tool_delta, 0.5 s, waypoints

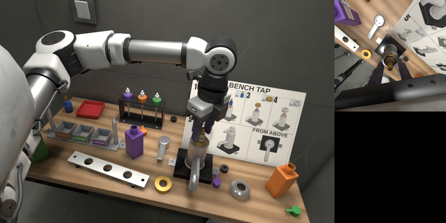R 125 405 426, 0 100 0, 75 0 66, 38. Base. Camera 557, 5 62 78, 100 -8 0

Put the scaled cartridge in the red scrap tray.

R500500502500500500462
